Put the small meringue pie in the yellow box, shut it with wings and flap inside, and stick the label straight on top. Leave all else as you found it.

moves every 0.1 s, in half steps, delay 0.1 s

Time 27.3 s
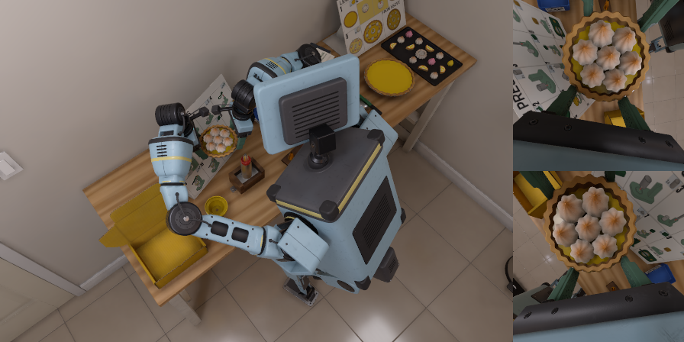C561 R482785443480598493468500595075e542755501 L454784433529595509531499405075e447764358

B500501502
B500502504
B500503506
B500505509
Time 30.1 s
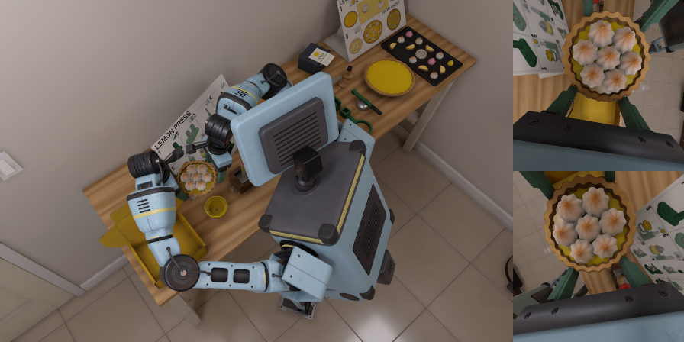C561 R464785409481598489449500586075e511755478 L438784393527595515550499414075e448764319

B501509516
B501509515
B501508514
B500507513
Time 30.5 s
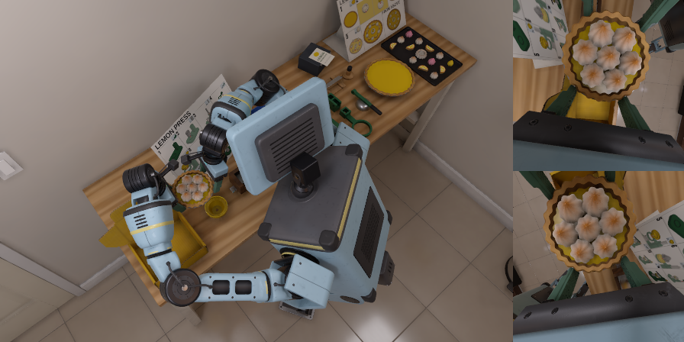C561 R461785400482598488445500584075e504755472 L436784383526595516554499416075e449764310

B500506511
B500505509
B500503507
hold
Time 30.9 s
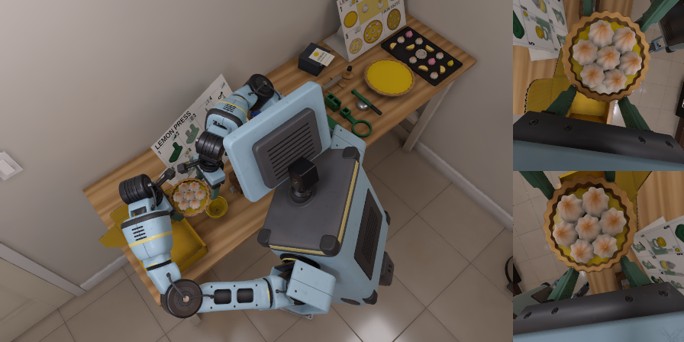C561 R459785394482598488442500582075e500755467 L435784376525595517557499418075e450764303

B500501502
B500503504
B500505508
B501507512
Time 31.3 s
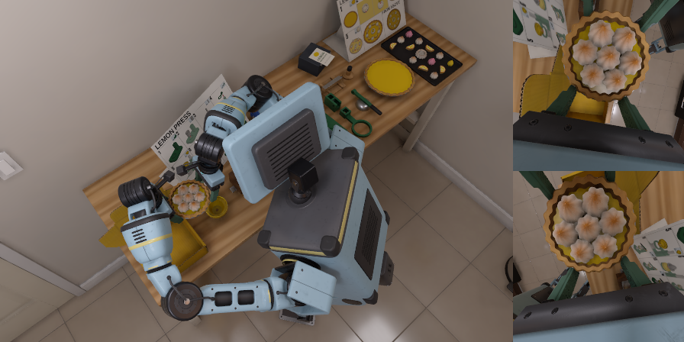C561 R459785392482598487441500581075e498755466 L435784375525595517558499419075e451764301

B501507513
B500507512
B500505509
hold
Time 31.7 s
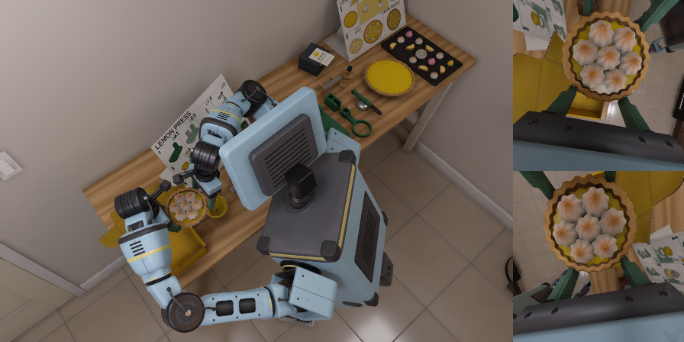C561 R457785385483598487439500579075e494755461 L433784367525595518561499421075e452764294

hold
hold
hold
hold
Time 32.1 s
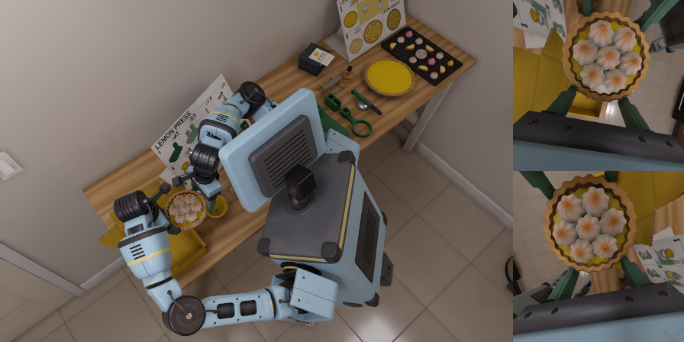C561 R457785384483598487438500578075e493755460 L433784366524595518562499421075e453764293

hold
hold
hold
R483528496500500500500 L483528496500500500500
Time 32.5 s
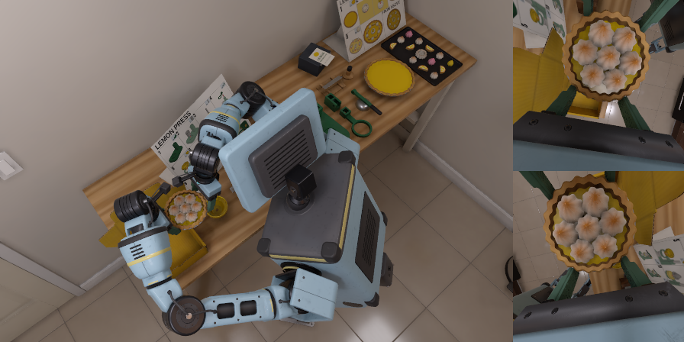C561 R457785384483598487438500578075e493755460 L433784365524595518562499421075e453764293

R467554490 L467556490
R458566488 L458568488
R458564490 L458564490
R461564491 L463562490
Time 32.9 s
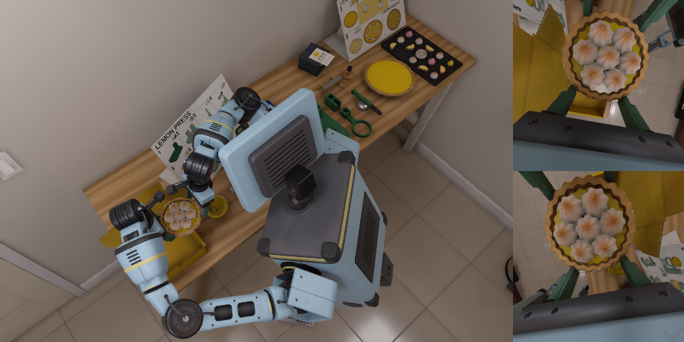C561 R450797382483598487438500579075e490760458 L426796363525595518561499421075e451769292

R461562491e484528489 L463562490
R460562489 L463564490
R458564490 L462564488e492528501
R458564490 L461564491e495524502
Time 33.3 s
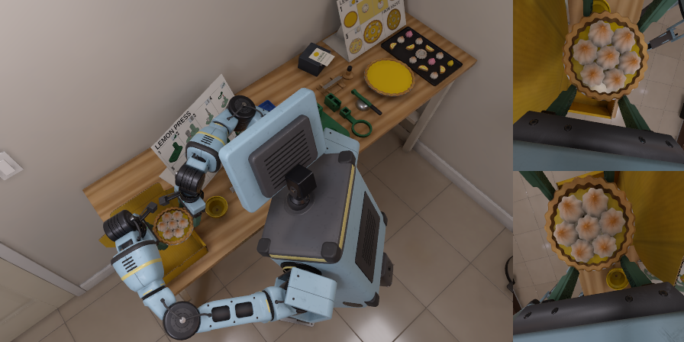C561 R441811380484598487438500578075e485767456 L418810361524595518562499421075e449777291

R461562491 L463564490
R461562491 L466564491
R464564492 L467564490
R473564494 L475564493
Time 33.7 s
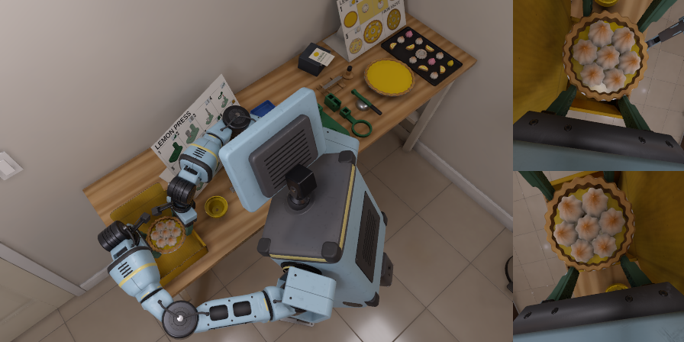C561 R433825378484598487438500578075e482775451 L409824359524595518562499422075e447783292

R483566496 L486566498
R490566498e496530500 L496566500
R497566499 L500568500
R500564500 L504568498
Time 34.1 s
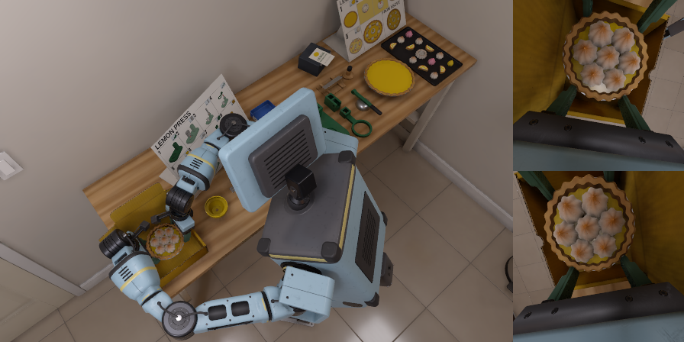C561 R429840377484598487438500578075e479783449 L406839358524595518562499422075e446790293

R500564500 L504564500
R498554501 L503554501e500518500
R498542501 L503544501
R498532501 L504532500
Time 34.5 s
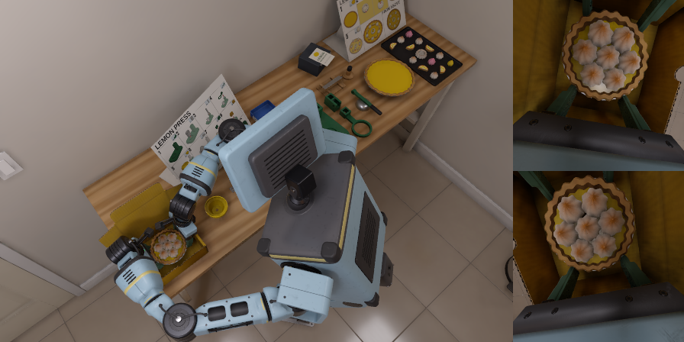C561 R429853377483598487438500578075e479791449 L406852358524595518562499422075e446796292

R500526500 L504528500
R500514500
R501506502500502500533 L503506501500502500533
hold
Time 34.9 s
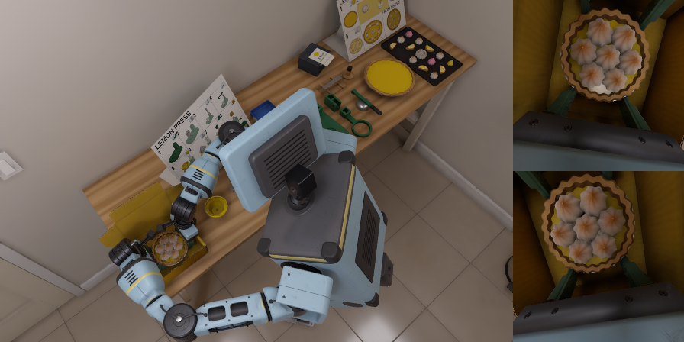C561 R429857377483598487438500578075e479794449 L406857358524595518562499422075e446799292

hold
hold
hold
hold
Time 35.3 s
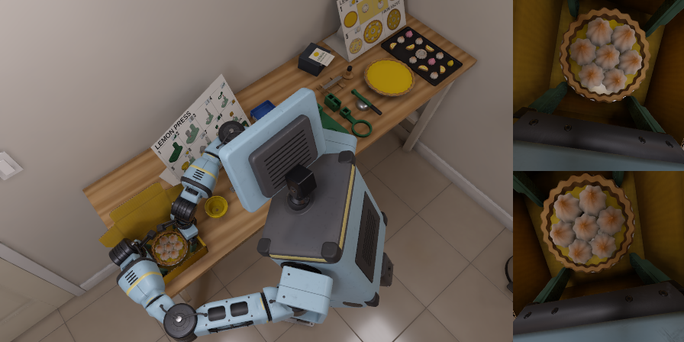C561 R429857377483598487438500579108e479794449 L406857358524595518562499421108e446799292

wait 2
R503478503e502480505 L494478496
R507454506 L488454492
R512432508 L484432488
R519420505 L485422480
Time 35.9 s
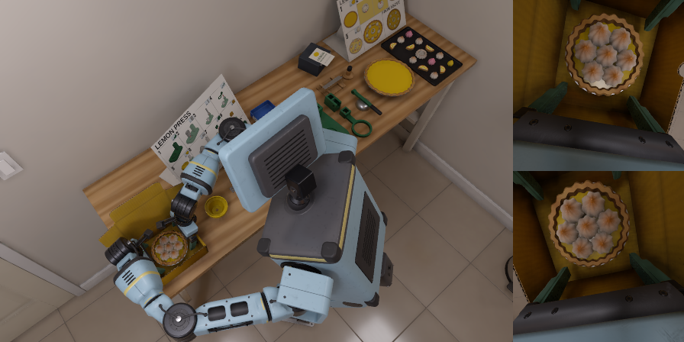C561 R430851378483598487438500579108e479790451 L405850357524595518562499421108e446797292

R527412497 L489412470
R535412491500498500494e510446507 L498414460500500500494
R542420497500494500500 L514422463498496501500
R548428514501488497479 L532434473496488502485
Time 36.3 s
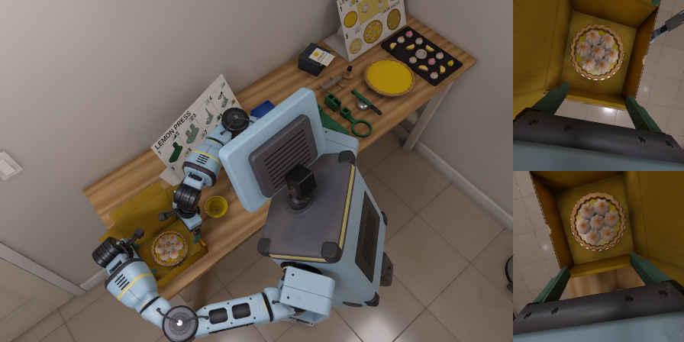C561 R437832378483598487437500578108e481780453 L403832350524595518562500422102e447789290

R548440549501480497500 L551440493495480502500
R545444577502474499465e539474579 L565438509493474505485
R544446590502470499500 L569442518492470506500e519458470
R547446591501470497470 L567446519491470504485
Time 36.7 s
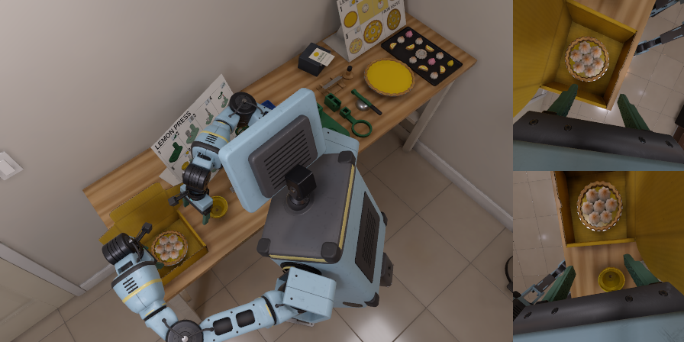C561 R447818389485598485426499567081e487773464 L415818349518597518574499433073e451782280

R544448590501470497500 L567446519491470504500
R542452591503470497485 L567448519492470506485
R542450591503470497500 L567446519492472506500
R545450592504470498485 L567446519492472506486
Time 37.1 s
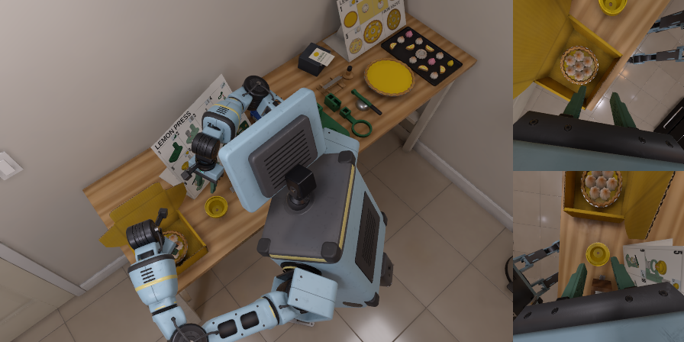C561 R457807409490598483413500549044e497772481 L430807353509599514587499451044e455773277

R545450592504470498500e559494555 L567446519491470504500
R542452584501472497500e556496548 L562450516493472503500
R525470552501482497500e534500529 L538470512496484502500
Re510500509 L512490503
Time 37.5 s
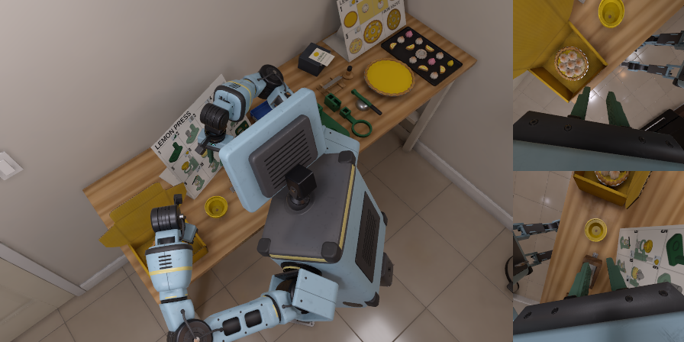C561 R466796427494598483404500530030e510771494 L444796357503599510595500470030e458764278

hold
R497502499 L497502497500500500500
hold
hold
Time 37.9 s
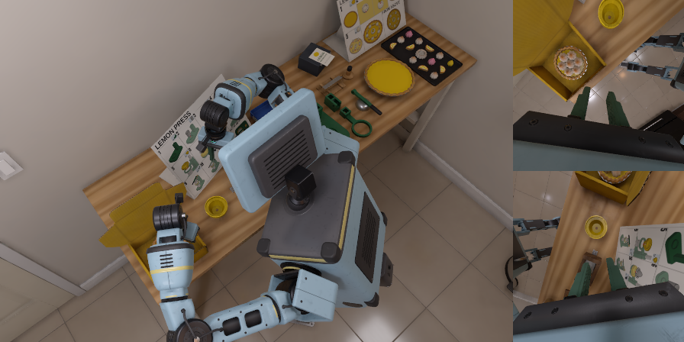C561 R466796428495598483404500528030e511771495 L444796356503599510596500471030e458763279

R501500502 L501500502
L501500502
hold
hold
hold
